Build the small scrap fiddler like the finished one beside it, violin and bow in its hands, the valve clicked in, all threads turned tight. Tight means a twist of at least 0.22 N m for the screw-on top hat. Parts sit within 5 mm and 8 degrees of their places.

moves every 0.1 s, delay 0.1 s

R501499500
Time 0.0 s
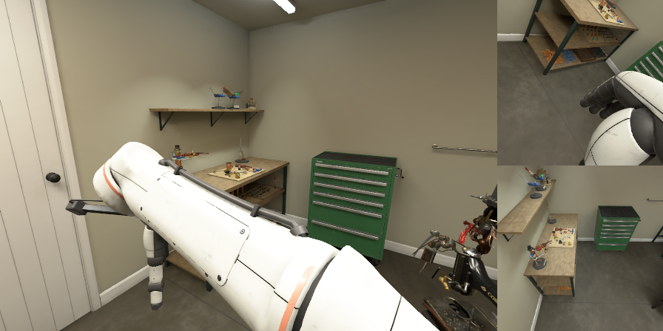C513 R457585363500600501506499600136t521485675i530648677m506649678r482650673l460647646e535543261 E504513

R501498499
R501495499e500495500
R501490499e500490500
R501485500e500485500
R501482500e500482500
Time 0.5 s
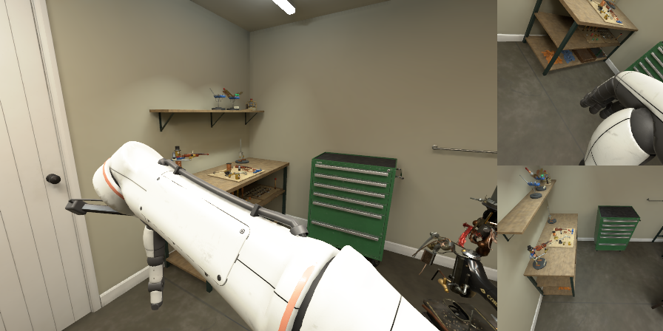C513 R457585363500600501506499600136t521485675i530648677m506649678r482650673l460647646e535544261 E504513

R501478500e500480500
R501474499e499480501
R501475499e499480501
R501477500e500480500
R501479500e500480500
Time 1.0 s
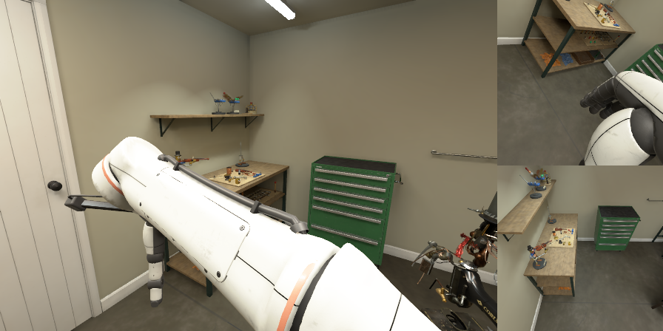C513 R457584363500600501506499600136t521485675i530648677m506649678r482650673l460647646e535544262 E504513

R501479500e500479500
R501479499e500479500
R501480499e500479500
R501479499e500479500
R501478500e500479500
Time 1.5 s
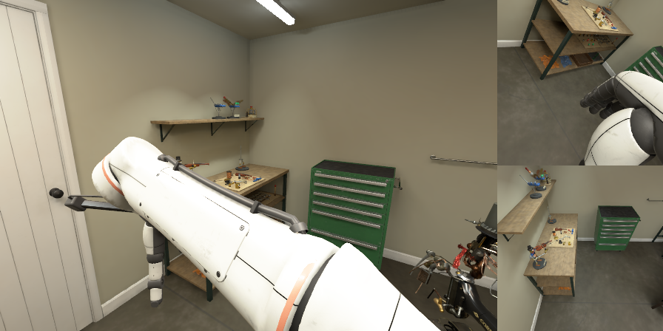C513 R457584363500600501506499600136t521485675i530648677m506649678r482650673l460647646e535545262 E504513

R501478500e500479500
R501479499e500479500
R501478499e500479500
R501479500e500479500
R502479500e500479500
